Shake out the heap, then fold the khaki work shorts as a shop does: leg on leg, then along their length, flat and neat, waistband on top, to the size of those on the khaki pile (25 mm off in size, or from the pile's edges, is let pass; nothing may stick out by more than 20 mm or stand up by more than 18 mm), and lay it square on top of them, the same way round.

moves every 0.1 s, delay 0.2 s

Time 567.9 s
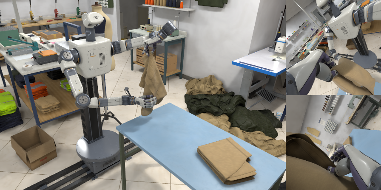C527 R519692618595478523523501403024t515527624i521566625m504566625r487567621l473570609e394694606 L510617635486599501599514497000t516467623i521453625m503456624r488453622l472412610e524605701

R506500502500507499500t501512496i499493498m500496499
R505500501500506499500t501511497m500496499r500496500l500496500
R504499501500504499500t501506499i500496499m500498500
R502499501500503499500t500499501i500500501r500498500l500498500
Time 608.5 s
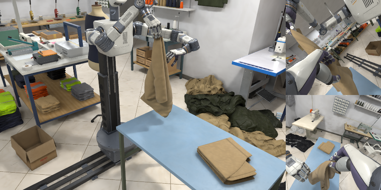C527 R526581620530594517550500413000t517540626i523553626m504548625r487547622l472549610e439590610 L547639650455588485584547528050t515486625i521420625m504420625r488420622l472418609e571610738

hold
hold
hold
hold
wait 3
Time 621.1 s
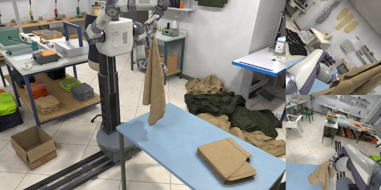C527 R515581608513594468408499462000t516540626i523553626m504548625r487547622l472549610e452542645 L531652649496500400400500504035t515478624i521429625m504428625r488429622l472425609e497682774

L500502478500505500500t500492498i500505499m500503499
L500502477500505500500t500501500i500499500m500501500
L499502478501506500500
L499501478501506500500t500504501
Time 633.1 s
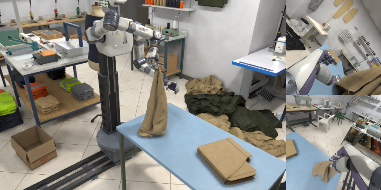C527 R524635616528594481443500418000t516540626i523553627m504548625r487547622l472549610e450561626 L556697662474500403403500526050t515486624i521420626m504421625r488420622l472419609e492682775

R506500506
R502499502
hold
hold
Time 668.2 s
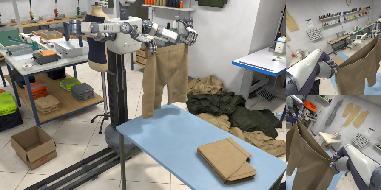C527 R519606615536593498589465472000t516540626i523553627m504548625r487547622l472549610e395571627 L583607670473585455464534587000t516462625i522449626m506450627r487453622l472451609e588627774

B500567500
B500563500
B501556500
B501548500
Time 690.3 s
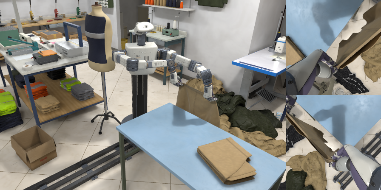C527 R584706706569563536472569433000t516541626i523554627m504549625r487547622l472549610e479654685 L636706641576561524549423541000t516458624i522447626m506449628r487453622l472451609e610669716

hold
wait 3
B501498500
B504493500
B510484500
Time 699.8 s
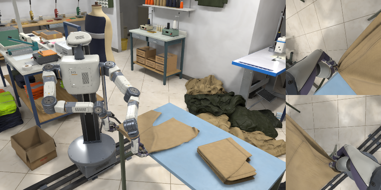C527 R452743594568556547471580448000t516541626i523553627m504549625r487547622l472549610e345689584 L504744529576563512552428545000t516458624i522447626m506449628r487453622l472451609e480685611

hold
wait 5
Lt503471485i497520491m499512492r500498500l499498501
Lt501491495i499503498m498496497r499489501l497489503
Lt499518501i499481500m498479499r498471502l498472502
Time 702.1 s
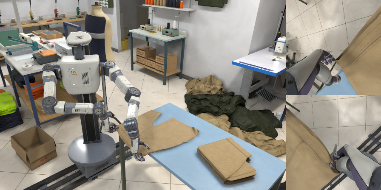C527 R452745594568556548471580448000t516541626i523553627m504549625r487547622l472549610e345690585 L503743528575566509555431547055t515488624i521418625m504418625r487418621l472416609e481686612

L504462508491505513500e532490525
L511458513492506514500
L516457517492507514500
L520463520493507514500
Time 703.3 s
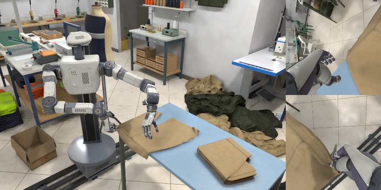C527 R452745594568556548471580448000t516541626i523553627m504549625r487547622l472549610e345690585 L515716541544588482575475562055t515488624i521418625m504418625r487418621l472416609e508682641

L517499511493485506500
L516499510493484506500
L517499510492484506500
L517498510492484506500
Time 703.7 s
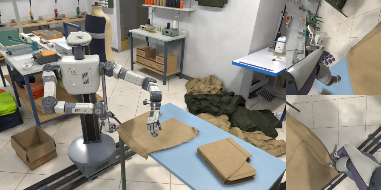C527 R452745594568556548471580448000t516541626i523553627m504549625r487547622l472549610e345690585 L522715546540590482560489579055t515488624i521418625m504418625r487418621l472416609e512682651

L517499510492485506500
L517499509493485506500
L516500508493486505500
L511499506495490503500
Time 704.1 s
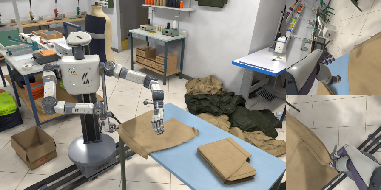C527 R452745594568556548471580448000t516541626i523553627m504549625r487547622l472549610e345690585 L528715550537591481542502591055t515488624i521418625m504418625r487418621l472416609e515681659

hold
hold
hold
hold
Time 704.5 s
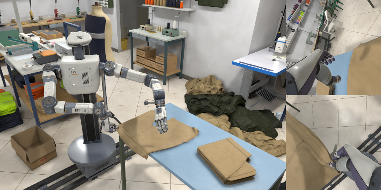C527 R452745594568556548471580448000t516541626i523553627m504549625r487547622l472549610e345690585 L532714552535591480532509594055t515488624i521418625m504418625r487418621l472416609e516680664

hold
L507500503498494502500
L513500506495488505500
L518500509493485506500
L518500510492485506500
L519499510492484506500
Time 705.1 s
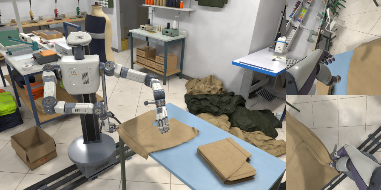C527 R452745594568556548471580448000t516541626i523553627m504549625r487547622l472549610e345690585 L534715553535592480525512596055t515488624i521418625m504418625r487418621l472416609e516680666

L519499510492484506500e504488515
L520499510493484506500
L521499511493484506500
L521500511493484506500
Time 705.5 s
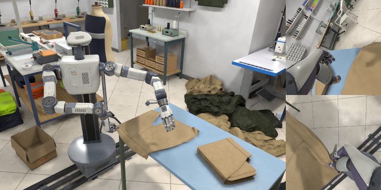C527 R452745594568556548471580448000t516541626i523553627m504549625r487547622l472549610e345690585 L541714556531592477503523597055t515488624i521418625m504418625r487418621l472416609e518677672

L520500511492485505500
L522500512492485505500
L522500513492484506500
L524499513493484506500
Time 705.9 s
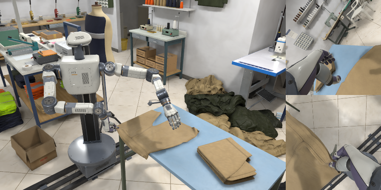C527 R452745594568556548471580448000t516541626i523553627m504549625r487547622l472549610e345690585 L549714560530592474482532593055t515488624i521418625m504418625r487418621l472416609e519673677

L524500513493484506500
L525500514493485506500
L525500515492484506500
L527501516493484505500
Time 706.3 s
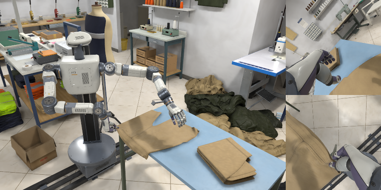C527 R452745594568556548471580448000t516541626i523553627m504549625r487547622l472549610e345690585 L557714565528592471461538584055t515488624i521418625m504418625r487418621l472416609e519671680

L529502518495483504500
L533505520497483502500
L536508522498483501500
L538511524500484500500
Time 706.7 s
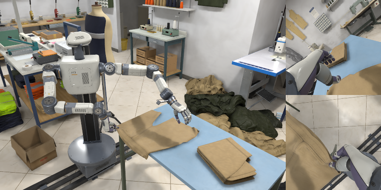C527 R452745594568556548471580448000t516541626i523553627m504549625r487547622l472549610e345690585 L567714571528591469442542570055t515488624i521418625m504418625r487418621l472416609e519668683

L537513524500485500500
L533512521500487500500
L528511518500489500500
L522508514500491500500
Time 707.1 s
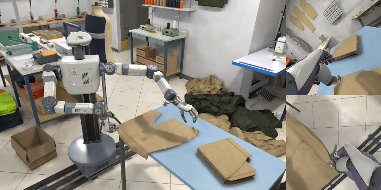C527 R452745594568556548471580448000t516541626i523553627m504549625r487547622l472549610e345690585 L582718580533591474428542555055t515488624i521418625m504418625r487418621l472416609e519669683

L516506510501493500500
L509503505
hold
L501500500500500499500
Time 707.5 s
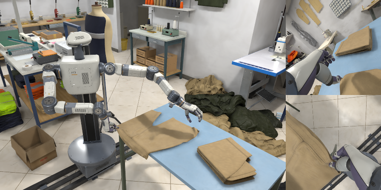C527 R452745594568556548471580448000t516541626i523553627m504549625r487547622l472549610e345690585 L590721586536591478422542546055t515488624i521418625m504418625r487418621l472416609e519672682

hold
L499500500
hold
hold
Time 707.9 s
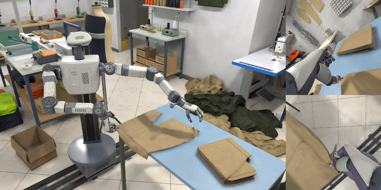C527 R452745594568556548471580448000t516541626i523553627m504549625r487547622l472549610e345690585 L592722587537591479421542545055t515488624i521418625m504418625r487418621l472416609e519672681

L500501500500501500500t500494500i500505500m500505500r500505500l500506500
L501503501499502500500
L501505501499503500500i500505500m500505500r500505500l500506500
L501506502500503500500t500496500i500505500m500505500r500505500l500506500
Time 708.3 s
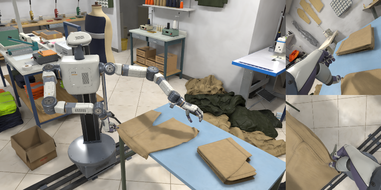C527 R452745594568556548471580448000t516541626i523553627m504549625r487547622l472549610e345690585 L592722587537591479422542545050t515485624i521420625m504421625r487420621l472419609e519672682

L501507501500503499500t500496500i500505500m500505500r500505500l500506500
L502507501500504499500i500505500m500505500r500505500l500506500
L502508501499504499500t500496500i500505500m500505500r500505500l500506500
L501508502499504500500t500496500i500505500m500505500r500505500l500505500
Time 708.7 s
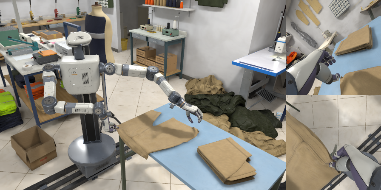C527 R452745594568556548471580448000t516541626i523553627m504549625r487547622l472549610e345690585 L592724587536590477424543548038t515480624i521427625m504427625r487426621l472426609e519672682

L501508502499504500500t500496500i500505500m500505500r500505500l500505500
L501507502500504499500t499496500i500505500m500505500r500505500l500505500
L501507502500504499500t499496500i500505500m500505500r500505500l500505500
L501508501500504499500t500495500i500506500m500505500r500505500l500505500
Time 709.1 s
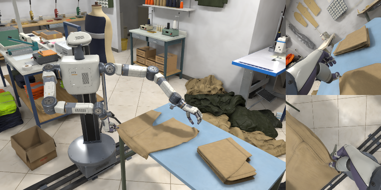C527 R452745594568556548471580448000t516541626i523553627m504549625r487547622l472549610e345690585 L592727588536590474426544551029t516476624i521432626m504432625r487432621l472432609e519672683

L502507501499504500500t500495500i500506500m500505500r500505500l500505500
L501508501499504500500t500495500i500506500m500505500r500505500l501505500
L501508502499504499500t500495500i500506500m500505500r500505500l501505500
L501508502500504499500t500495500i500506500m500505500r500505500l500505500
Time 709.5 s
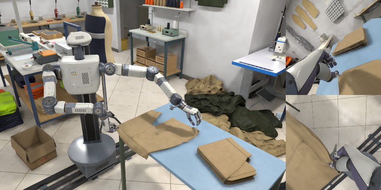C527 R452745594568556548471580448000t516541626i523553627m504549625r487547622l472549610e345690585 L593730588535589472430545556016t515470625i521439626m504439625r487439621l472439609e519672683

L502507501500504499500t500495500i500506500m500505500r500505500l500505500
L502507501500504500500t500495500i500506500m500505500r500505500l500504500
L501507502499504500500t500495500m500505500r500505500
L501506502499503499500t500495500
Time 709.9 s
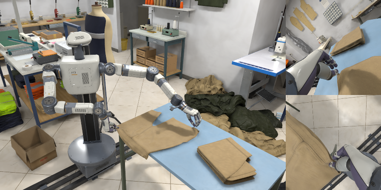C527 R452745594568556548471580448000t516541626i523553627m504549625r487547622l472549610e345690585 L593733589534589470434546559004t515465625i521446626m504445625r487445622l472445609e518673683

L501505501499503499500t500495500
L501505501t500494498i499503498m500502499
L501503500500502500500t501487495i499507497m500503498
Lt502485494i499509496m500504498
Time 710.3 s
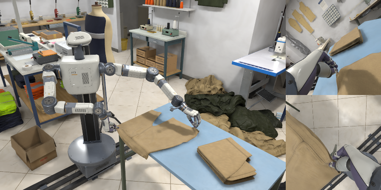C527 R452745594568556548471580448000t516541626i523553627m504549625r487547622l472549610e345690585 L594735589534588467436547561000t515460625i521449626m504450625r487449622l472447609e518675683

Lt501491497i499506498m500502499
Lt501498499i499503499m500501500
Li500503499m501500500
Lt501498499
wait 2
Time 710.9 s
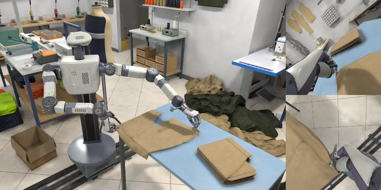C527 R452745594568556548471580448000t516541626i523553627m504549625r487547622l472549610e345690585 L594735589533588467437547562000t515459624i521449626m504450625r487449622l472447609e518675683

Lm499501500
Lt500497499
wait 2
L500502500
L500504500
L500507500
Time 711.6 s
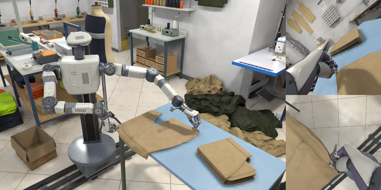C527 R452745594568556548471580448000t516541626i523553627m504549625r487547622l472549610e345690585 L594735589533588467437547562000t515459624i522449626m504451625r487449622l472447609e518675683

L501508499
L501511499
L501512499
L501514500
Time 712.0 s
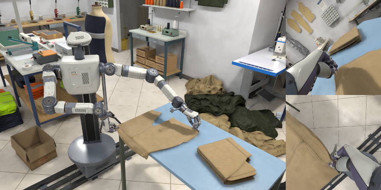C527 R452745594568556548471580448000t516541626i523553627m504549625r487547622l472549610e345690585 L594738589533588467437547562000t515459624i522449626m504451625r487449622l472447609e518677682

L502512499t502488496i498510496m501503498r500504500l500504500
L501511499t503476490i498517493m501506497
L501509499t505467483i497522490m501509495
L500507500
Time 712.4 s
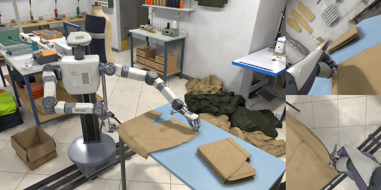C527 R452745594568556548471580448000t516541626i523553627m504549625r487547622l472549610e345690585 L595743589533588467437547562000t514458624i521450625m504451625r487451622l472449609e517681681

L501505500
L502502499
L503501498
L503500497
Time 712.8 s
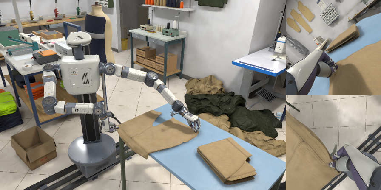C527 R452745594568556548471580448000t516541626i523553627m504549625r487547622l472549610e345690585 L595745589533588467437547562000t513455623i522451625m504451625r487453622l472451609e516684680

L504501497
L505501496
L507501496
L507500495
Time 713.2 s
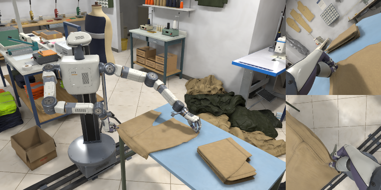C527 R452745594568556548471580448000t516541626i523553627m504549625r487547622l472549610e345690585 L596746588533588467437547562000t513455623i522452625m504451625r487453622l472451609e516684678

L507500495
L507501495
L508500495
L507500496
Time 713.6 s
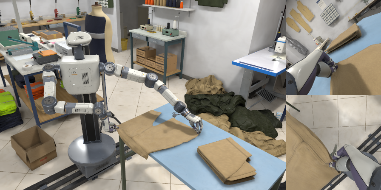C527 R452745594568556548471580448000t516541626i523553627m504549625r487547622l472549610e345690585 L599746586533588467437547562000t513455623i522452625m504451625r487453622l472451609e516683673

L505500496
L504501497
hold
L502500499
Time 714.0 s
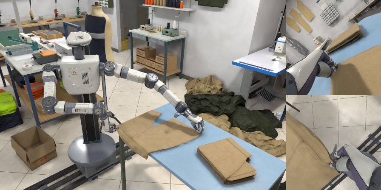C527 R452745594568556548471580448000t516541626i523553627m504549625r487547622l472549610e345690585 L601746584533588467437547562000t513455623i522452625m504451625r487453622l472451609e516682668

hold
hold
hold
hold
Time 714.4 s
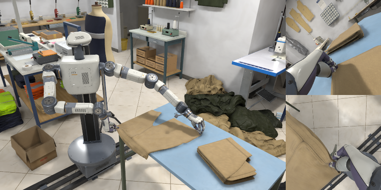C527 R452745594568556548471580448000t516541626i523553627m504549625r487547622l472549610e345690585 L602745584533588467437547562000t513455623i522452625m504451625r487453622l472451609e516682666

L500494500
L500486501501500501500
L501479502
L500477503502500502500
L499477505
L499477511501503501500
